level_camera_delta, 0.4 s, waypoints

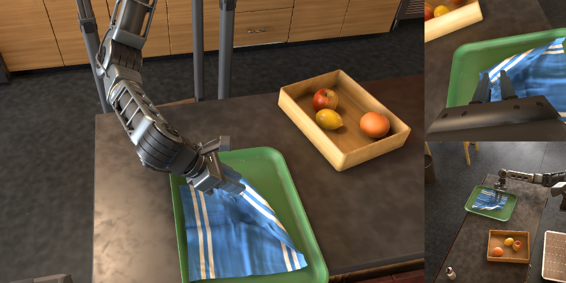R 56 688 529, 69 71 15, 22 0 -98, 23. Camera 750, 0 72 69, 100 0 0

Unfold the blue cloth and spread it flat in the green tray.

R504499504500500499501
